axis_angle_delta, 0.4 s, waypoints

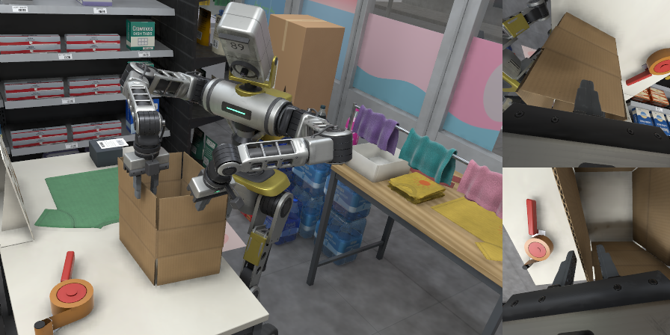R 512 -6 281, -1 -3 -100, -94 34 0, 36. L 466 150 284, -16 -44 -89, 94 -34 0, 0. Base. Camera 1302 777 956, -77 -45 -46, -55 83 12

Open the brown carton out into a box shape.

right position: -0.1 -0.3 2.8
left position: 0.0 0.0 0.0
